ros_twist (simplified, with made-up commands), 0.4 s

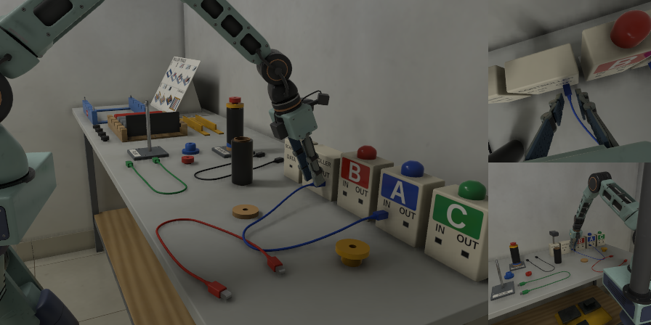R 677 167 919, 39 11 -91, 26 -97 0, 30. Base. Camera 330 -764 1244, 18 94 -29, 98 -19 0

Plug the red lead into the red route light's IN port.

twist: {linear: {x: -0.128, y: -0.145, z: 0.067}, angular: {x: 0.00, y: 0.00, z: -0.75}}
gripper: {position: 0.030}
cmd_vel: {linear: {x: 0.000, y: 0.000}, angular: {z: 0.000}}
